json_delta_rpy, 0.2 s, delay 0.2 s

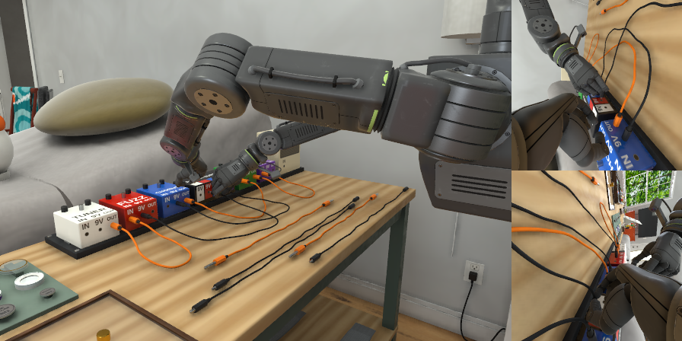R 684 -21 804, 62 -1 -79, 1 100 0, 0, tips 15 30 91, 16 46 92, 5 37 57, -8 35 51, -18 34 46. L 702 87 860, 64 0 -77, 1 100 0, 7, tips 14 -25 90, 15 -54 91, 6 -36 63, -8 -34 55, -18 -33 50. Base. Camera -13 725 1135, 59 -77 -25, -80 -61 -1

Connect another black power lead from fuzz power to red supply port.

{"right": {"position": {"x": 4.5, "y": 0.1, "z": 0.3}}}
